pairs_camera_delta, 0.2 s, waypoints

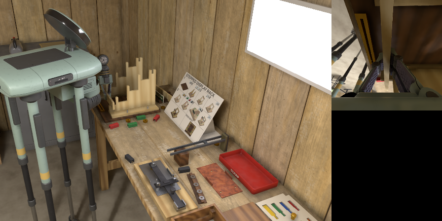R -383 -88 2142, 7 96 26, 91 -17 39, 11. Base. Camera 1051, 4 -88 -48

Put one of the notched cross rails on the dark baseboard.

position x=+0 y=+5 z=+3 rotation rx=-0.1 ry=+0.1 rz=+0.1 grip=-11 | base forward=+0 left=+0 turn_left=+0.0
